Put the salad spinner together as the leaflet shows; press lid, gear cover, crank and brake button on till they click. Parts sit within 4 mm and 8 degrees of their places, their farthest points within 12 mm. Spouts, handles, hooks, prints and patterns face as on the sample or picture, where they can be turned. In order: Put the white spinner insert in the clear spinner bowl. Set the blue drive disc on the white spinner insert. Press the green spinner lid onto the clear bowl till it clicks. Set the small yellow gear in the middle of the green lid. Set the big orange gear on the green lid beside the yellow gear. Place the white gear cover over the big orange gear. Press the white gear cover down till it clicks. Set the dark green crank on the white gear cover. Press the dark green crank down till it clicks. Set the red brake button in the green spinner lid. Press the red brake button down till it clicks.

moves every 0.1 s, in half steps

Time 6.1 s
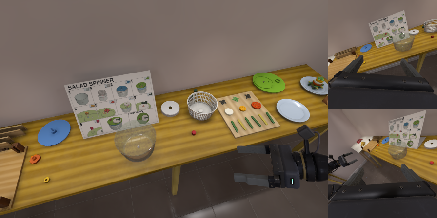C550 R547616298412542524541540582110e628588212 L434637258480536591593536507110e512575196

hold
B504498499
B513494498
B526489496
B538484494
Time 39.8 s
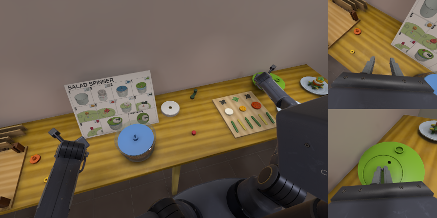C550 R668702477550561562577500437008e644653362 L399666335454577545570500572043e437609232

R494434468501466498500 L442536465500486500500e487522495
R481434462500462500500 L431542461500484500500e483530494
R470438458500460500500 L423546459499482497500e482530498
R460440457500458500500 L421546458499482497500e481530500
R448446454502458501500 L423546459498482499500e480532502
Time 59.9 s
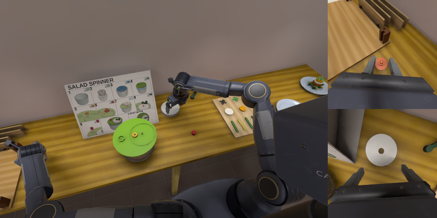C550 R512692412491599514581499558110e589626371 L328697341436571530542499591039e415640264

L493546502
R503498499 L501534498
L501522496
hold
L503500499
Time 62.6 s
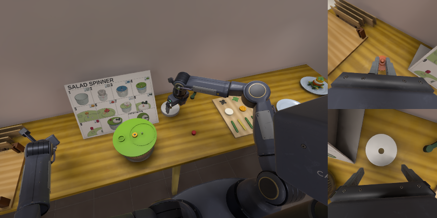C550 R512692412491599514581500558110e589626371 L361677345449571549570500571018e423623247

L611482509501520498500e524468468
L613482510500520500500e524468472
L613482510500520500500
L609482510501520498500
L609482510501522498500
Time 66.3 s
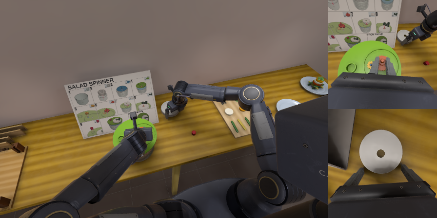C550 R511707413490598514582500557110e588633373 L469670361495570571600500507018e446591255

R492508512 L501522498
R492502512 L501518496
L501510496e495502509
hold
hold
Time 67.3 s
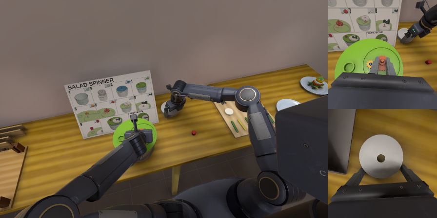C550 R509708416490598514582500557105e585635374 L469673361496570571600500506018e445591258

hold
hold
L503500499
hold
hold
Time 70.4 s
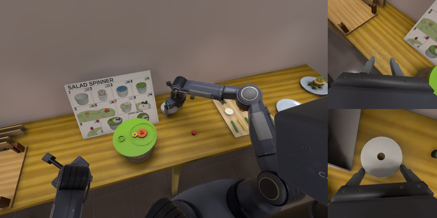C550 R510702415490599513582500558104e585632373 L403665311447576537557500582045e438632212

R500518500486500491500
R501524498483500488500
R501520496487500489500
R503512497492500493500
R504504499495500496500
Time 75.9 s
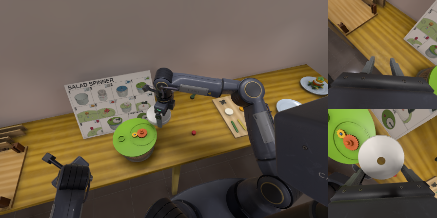C550 R494664374500600500536500593108e574614363 L403665311447576537557500582045e438632212

R404494507499482502500
R418498510501486503500
R444498508502490501500
R466498505502494501500
R486498504
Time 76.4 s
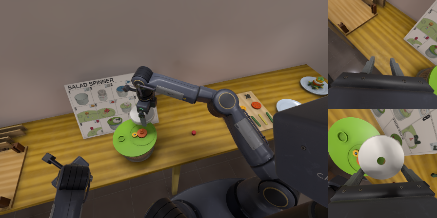C550 R477664376500600500526500597108e552620355 L403665311447576537557500582045e438632212

hold
hold
hold
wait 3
R504500489
R504502476
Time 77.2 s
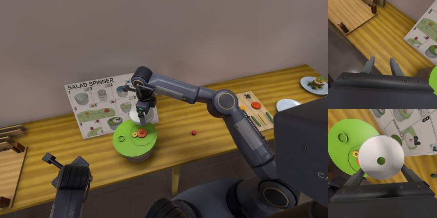C550 R477664375500600500526500597108e551620355 L403665311447576537557500582045e438632212

R503502454
R505506438
R504514427
R505524432
R504534453
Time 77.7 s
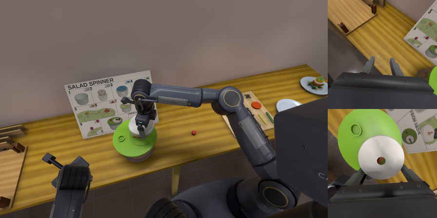C550 R477667361500600501526500597108e555617356 L403665311447576537557500582045e438632212

R503538478
R502534494
R501526498
R503518499
R503514499
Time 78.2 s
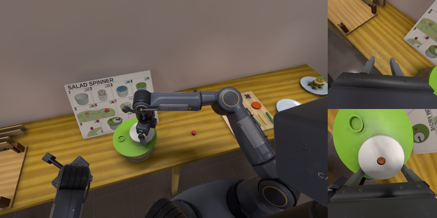C550 R477676357500600500526500597108e556620358 L403665311447576537557500582045e438632212

R503508499
hold
hold
R503502499500500500490
hold
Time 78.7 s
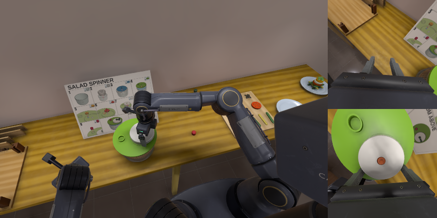C550 R477677357499600500526500597108e556620358 L403665311447576537557500582045e438632212

hold
hold
hold
R502502501500498500490
R502502501500498500490
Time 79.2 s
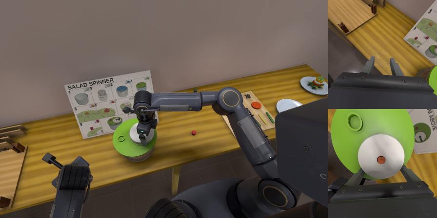C550 R477677357500600500526500597105e556620358 L403665311447576537557500582045e438632212

R500502500502500501500
hold
hold
R500502500500500500510
hold
hold
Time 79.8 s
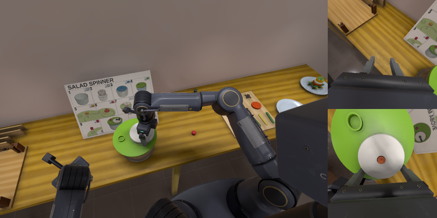C550 R477677357500600500526500597104e556621358 L403665311447576537557500582045e438632212

hold
hold
hold
hold
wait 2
R508496496
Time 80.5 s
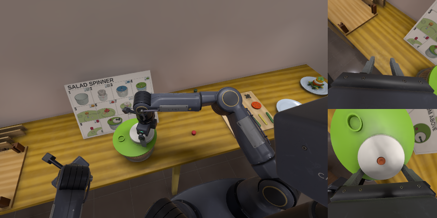C550 R477677357500600500526500597110e556621358 L403665311447576537557500582045e438632212

R514490496
R514478496
R508468496
R503470497
R503480497
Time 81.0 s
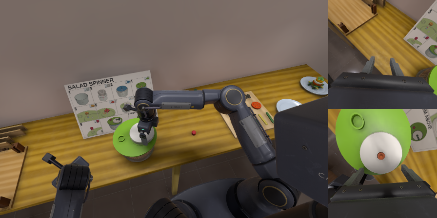C550 R479672357500600500526500597110e557618358 L403665311447576537557500582045e438632212

R503488499
hold
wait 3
R503500499500500500460
R503500499500500500460
R503498499500500500460
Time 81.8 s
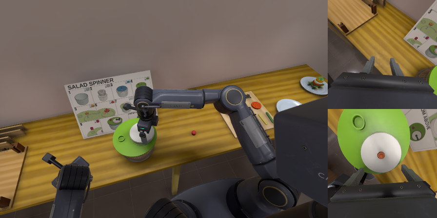C550 R479671357500600500526500597110e557617357 L403665311447576537557500582045e438632212

hold
hold
R503498497500500500460
R503500499500500500469
R503500499
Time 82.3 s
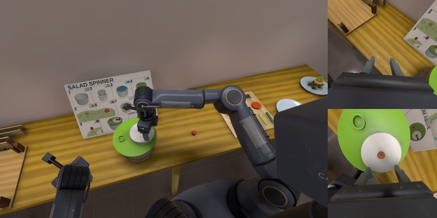C550 R479671357500600500526500597069e557617357 L403665311447576537557500582045e438632212

hold
hold
R503498499501500503500
R500498500502500505500
R496498501503500510500
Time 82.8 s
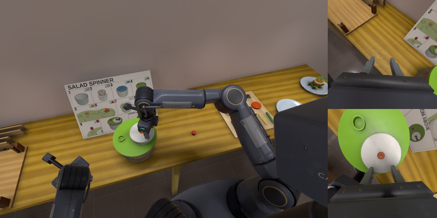C550 R478671357498600501526500597050e558617358 L403665311447576537557500582045e438632212

R489496501503500516500
R484496503505500523500
R478498507509500529500
R474496508510500533500
R475494506510500533500e534504518
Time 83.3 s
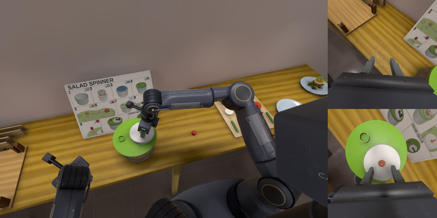C550 R472670358473596508526500597050e565616361 L403665311447576537557500582045e438632212

R477494507508500532500
R480498504507500530500
R485500501507500523500
R494508500504500514500
R497516501
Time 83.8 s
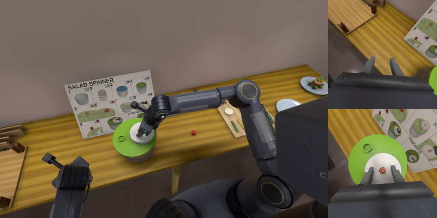C550 R468672360454588512526500597050e572617364 L403665311447576537557500582045e438632212

R502512501
R503506499
hold
hold
R502514501
R502524501
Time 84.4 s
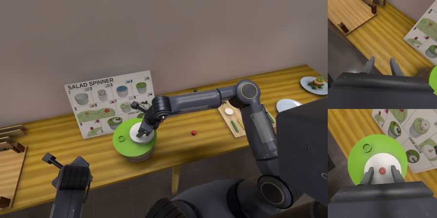C550 R468672360454588512526500597051e572618364 L403665311447576537557500582045e438632212

R503534503
R503546503
R503550503
R502552505
R502554505
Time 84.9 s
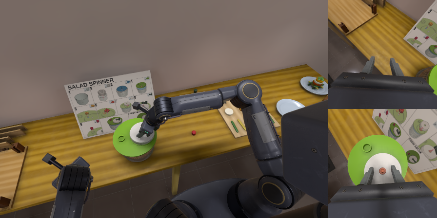C550 R468672360451586513526500597051e573618365 L404665310447576537557500582045e438632212

R502552505
R501538503
R501526503
R500514500
R500506500
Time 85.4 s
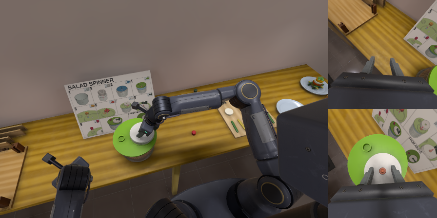C550 R468672360454588512526500597051e573618364 L403665311447576537557500582045e438632212

R500504500
hold
hold
hold
R501490498500500500491
R504474501
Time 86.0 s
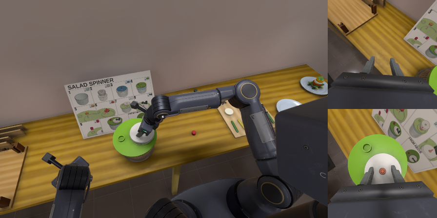C550 R468671360454588512526500597050e572617364 L403665311447576537557500582045e438632212

R514448513503504503500
R529436531504508508500
R551456554504510508500
R567484574502510507500
R573508582502508507500e578514519
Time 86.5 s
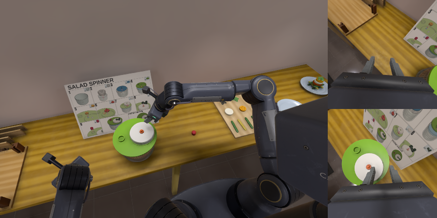C550 R479661374450585518533499594041e584613364 L403665311447576537557500582045e438632212

R575520583504508508500e578522519
R571526577504506506500
R575526583502508505500
R575526583502508505500
R574526581502508505500
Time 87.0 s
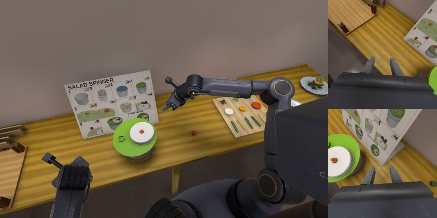C550 R499668396447582524540499592041e605619368 L403665311447576537557500582045e438632212

R572526580504508508500
R575526583504508508500
R576526581502508505500
R574526581502508505500
R572524580504508506500e546544501
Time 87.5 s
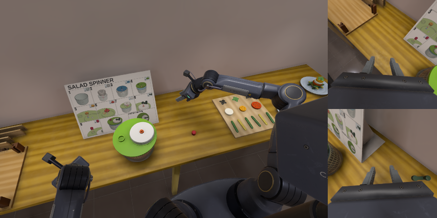C550 R518676419445578530546499589041e621627368 L403665311447576537557500582045e438632212

R573524582504508506500
R572526580502508507500
R572526580502508507500
R574526581504508506500
R574524581504508506500
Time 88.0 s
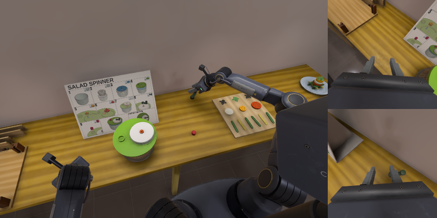C550 R538683441443574536553499585041e630639368 L403665311447576537557500582045e438632212

R567522574504508506500
R561522568502508505500
R541514546
R528508529501504503500
R513502513
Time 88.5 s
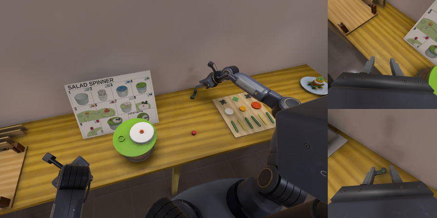C550 R550687455442571540557500582041e631648369 L403665311447576537557500582045e438632212

hold
hold
hold
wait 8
R498506499
R493516502
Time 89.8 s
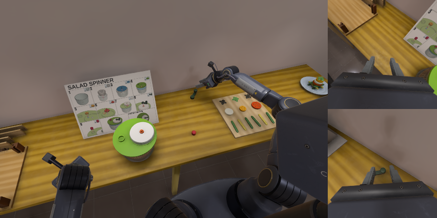C550 R550687456442571540557500582041e631648369 L403665311447576537557500582045e438632212

R487534506
R484546509502500501500
R487548506
R495546502
R500534500
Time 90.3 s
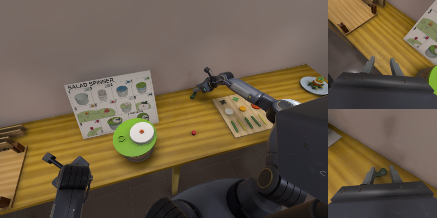C550 R547699457442571541557500582041e628655371 L403665311447576537557500582045e438632212

R503524499
hold
R501502498
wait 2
R501498498500500500476
hold
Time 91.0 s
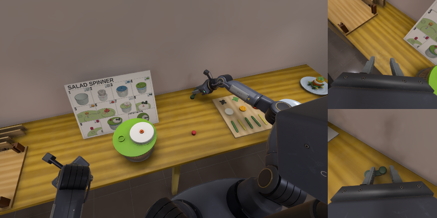C550 R547703458442571541557500582041e627657371 L403665311447576537557500582045e438632212

hold
R503498499
hold
hold
R501496498
R501486498
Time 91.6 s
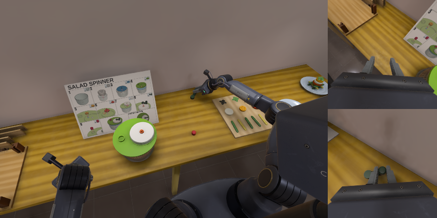C550 R547703458442571541557500582022e628657371 L403665311447576537557500582045e438632212

R501472498
R498448493500508500500
R494426487500516500500
R483416469500520500500
R473420450500522500500
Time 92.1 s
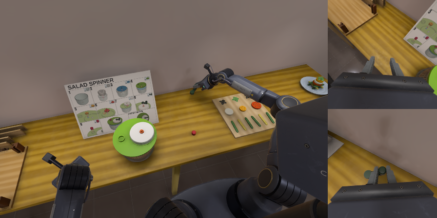C550 R545688454446571546565500576022e629644369 L403665311447576537557500582045e438632212

R461434436500522500500
R456446425500520500500e488416479
R453460420500518500500e482424479
R450468417499518502500e472430482
R447470414499518502500e465436484
